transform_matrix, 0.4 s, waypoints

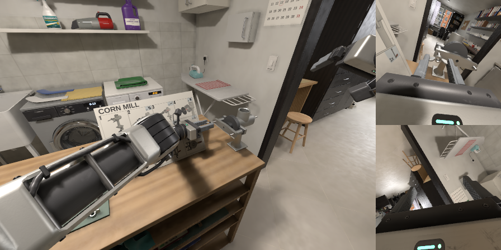R 596 -269 1263, 88 0 -47, 18 93 33, 110. L 695 68 1009, 66 -75 0, -74 -65 16, 41. Base. Head 14 32. Camera 127 22 1354, 82 20 -53, 24 -97 0
right matrix: -0.439 0.176 0.881 0.596 0.375 0.927 0.002 -0.269 -0.816 0.332 -0.473 1.263; gripper: 0.110
left matrix: 0.119 -0.739 0.663 0.695 0.103 -0.655 -0.749 0.068 0.988 0.157 -0.001 1.009; gripper: 0.041
base: 0.000 0.000 0.000
head: 0.244 0.558

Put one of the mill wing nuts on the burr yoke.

right matrix: -0.439 0.176 0.881 0.596 0.375 0.927 0.002 -0.269 -0.816 0.332 -0.473 1.264
left matrix: 0.122 -0.739 0.662 0.703 0.101 -0.655 -0.749 0.060 0.987 0.158 -0.006 1.009; gripper: 0.031
head: 0.241 0.558
